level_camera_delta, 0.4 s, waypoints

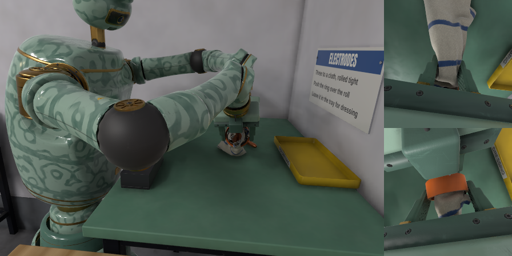R 134 230 670, 19 79 58, 98 -9 -20, 66. L 141 245 708, -1 99 -17, 99 -2 -17, 34. Base. Camera 1184, 1 30 95, 100 -3 0

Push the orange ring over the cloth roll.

R496519493500500501486 L495521492499500501490 B500500500
